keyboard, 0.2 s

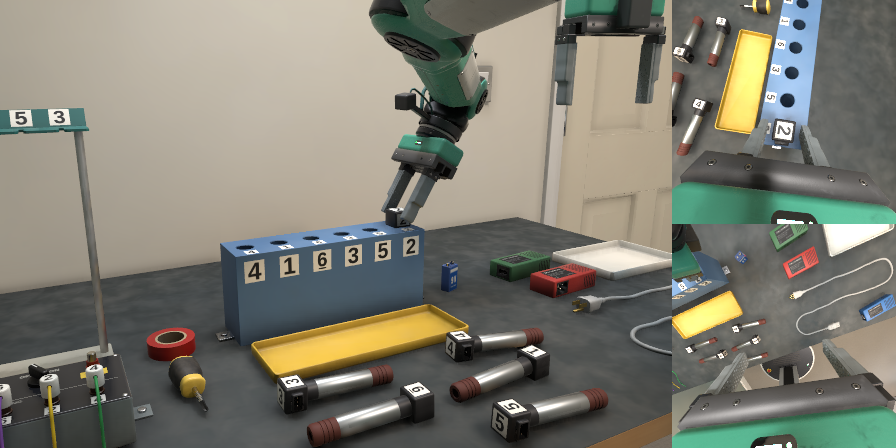R 345 15 735, 0 100 0, 97 0 26, 110. L 97 191 856, -46 86 -24, -45 1 89, 46. Camera 344, 0 24 97, 100 1 0

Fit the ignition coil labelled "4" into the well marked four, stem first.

L> d4 r22 s1 l1
